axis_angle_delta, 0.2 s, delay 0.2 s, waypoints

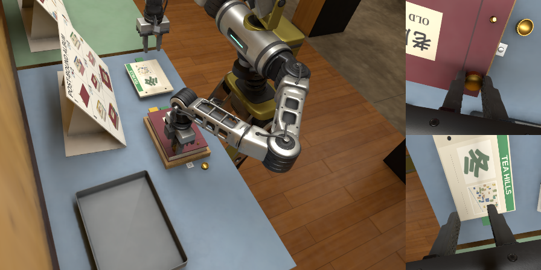R 307 -239 141, 0 0 -100, 100 -6 0, 40. L 403 180 73, 0 0 -100, 0 100 0, 23. Base. Camera 759 708 906, -42 -49 -76, -86 49 16

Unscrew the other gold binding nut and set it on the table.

right position: 0.0 0.1 0.0; rotation: -0.64 0.27 0.72 0.3
left position: 0.1 0.0 0.0; rotation: 0.00 0.00 1.00 51.7; gripper: 1.6
base: -0.1 0.0 0.0
